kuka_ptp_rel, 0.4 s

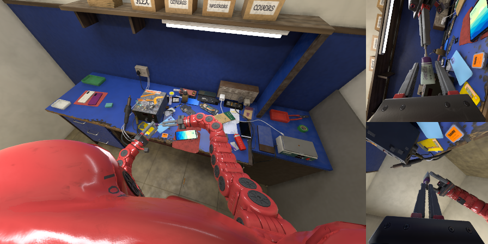R joints -5 16 -7 10 65 -29 -117, 554 259 168, -19 94 -27, -85 -30 -43, 6. L joints 55 -1 4 22 104 -24 12, 535 324 149, 95 -31 8, -2 -30 -95, 43. Torso joints 707. Camera 154 22 805, 57 16 -81, 28 -96 0

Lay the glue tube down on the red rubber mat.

R: GRIP(0.0)
L: PTP_REL {A1 0.02, A2 0.18, A3 0.10, A4 -0.13, A5 0.02, A6 -0.18, A7 0.23}
L: GRIP(36.5)
